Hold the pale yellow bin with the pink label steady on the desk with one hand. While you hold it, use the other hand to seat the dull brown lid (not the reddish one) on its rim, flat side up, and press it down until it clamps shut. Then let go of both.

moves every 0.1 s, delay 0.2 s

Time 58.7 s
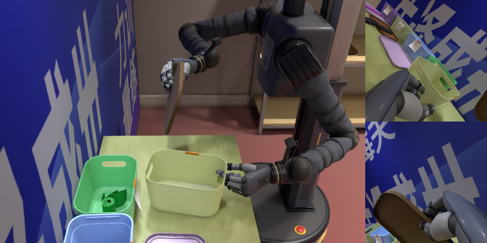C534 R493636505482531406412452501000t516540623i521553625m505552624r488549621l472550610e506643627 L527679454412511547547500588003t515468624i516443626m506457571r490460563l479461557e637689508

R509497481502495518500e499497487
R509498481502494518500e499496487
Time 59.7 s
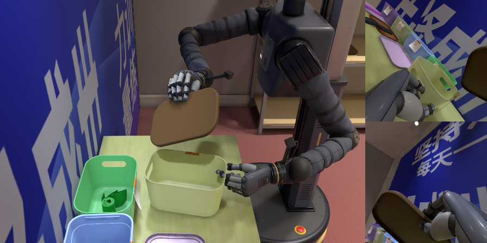C534 R501638482481529406466409479000t516540623i521553625m505552624r488549621l472550610e507645611 L527679454412511547547500588003t515468624i516443626m506457571r490460563l479461557e637689508

R505517476502494518500e510516480
R505519476503494518500e508507478
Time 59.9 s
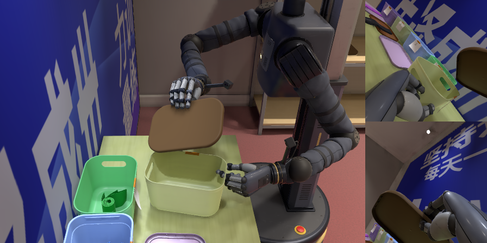C534 R502642476481528406479405476000t516540623i521553625m505552624r488549621l472550610e510651607 L527679454412511547547500588003t515468624i516443626m506457571r490460563l479461557e638689507

R506522475503495518500e507501476
R505521477502495517500e506495475
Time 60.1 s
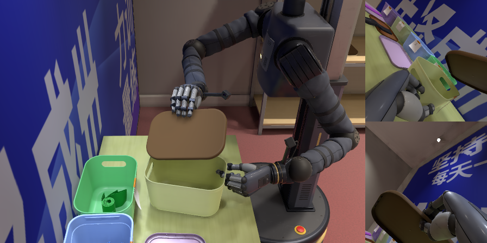C534 R503646471481528406494404473000t516540623i521553625m505552624r488549621l472550610e512653602 L527679454412511547547500588003t515468624i516443626m506457571r490460563l479461557e638689507

R503512486501497511500e503494484
Re501498495
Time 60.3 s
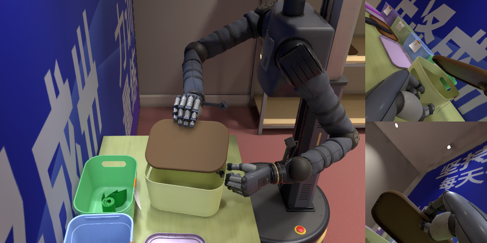C534 R504651465481527406507404471000t516540623i521553625m505552624r488549621l472550610e513652596 L527679454412511547547500588003t515468624i516443626m506457571r490460563l479461557e638689507

hold
R500499501
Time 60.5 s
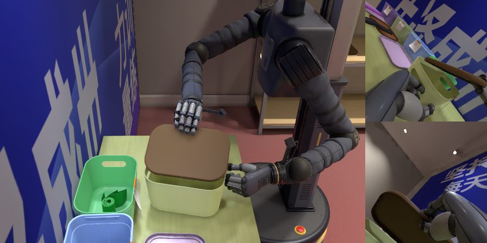C534 R505652464481527406511405471000t516540623i521553625m505552624r488549621l472550610e513652595 L527679454412511547547500588003t515468624i516443626m506457571r490460563l479461557e637689508

R500501500
R500505499499500500500
